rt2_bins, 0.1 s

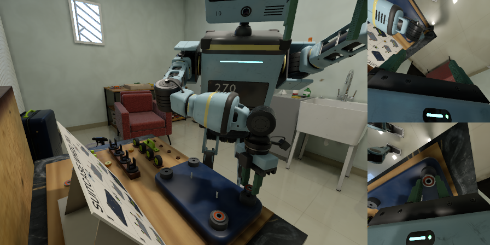R 462 41 103, -1 0 -100, 82 57 0, 33. L 485 117 513, 0 0 -100, 0 100 0, 110. Base. Camera 929 -75 439, -93 -19 -31, -21 98 3

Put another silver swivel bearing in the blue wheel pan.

0 128 128 125 128 128 128 190 128 128 128 128 128 128 0 128 128 128
